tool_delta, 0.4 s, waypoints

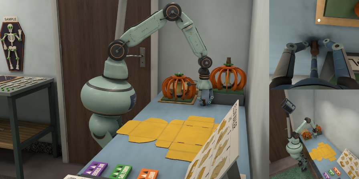R 410 509 1734, 0 100 0, 70 0 71, 23, tips 0 -17 147, 18 11 146, -17 10 146. Base. Camera 1307, 0 24 97, 100 1 0

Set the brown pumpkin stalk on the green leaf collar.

R501500475500500497501t500531478i463478469m537478468 B500500500
